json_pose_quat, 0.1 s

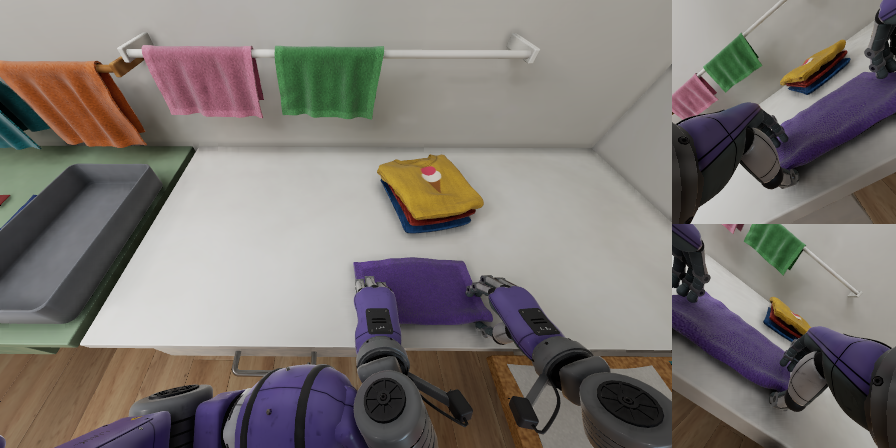R 327 -269 825, 35 1 -94, 94 7 35, 44, tips 15 19 124, 21 78 125, 4 77 125, -13 78 122. L 325 -73 824, 32 0 -95, -95 -1 -32, 46, tips 15 -17 124, 21 -78 125, 4 -77 125, -13 -78 122. Base. Head 0 52. Camera 168 0 1288, 62 0 -78, 0 -100 0
{"right": {"position": [0.327, -0.269, 0.825], "rotation": [0.124, 0.672, 0.719, 0.126], "gripper": 0.044, "thumb": [0.015, 0.019, 0.124], "index": [0.021, 0.078, 0.125], "middle": [0.004, 0.077, 0.125], "ring": [-0.013, 0.078, 0.122]}, "left": {"position": [0.325, -0.073, 0.824], "rotation": [0.114, -0.701, 0.695, -0.116], "gripper": 0.046, "thumb": [0.015, -0.017, 0.124], "index": [0.021, -0.078, 0.125], "middle": [0.004, -0.077, 0.125], "ring": [-0.013, -0.078, 0.122]}, "base": [0.000, 0.000, 0.000], "head": [0.000, 0.902]}

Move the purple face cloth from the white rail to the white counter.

{"right": {"position": [0.324, -0.270, 0.824], "rotation": [0.116, 0.664, 0.729, 0.122], "gripper": 0.051, "thumb": [0.015, 0.012, 0.124]}, "left": {"position": [0.322, -0.073, 0.824], "rotation": [0.107, -0.702, 0.696, -0.109], "gripper": 0.049, "thumb": [0.015, -0.014, 0.124], "index": [0.021, -0.077, 0.125], "middle": [0.004, -0.078, 0.125], "ring": [-0.012, -0.077, 0.122]}, "head": [0.000, 0.903]}
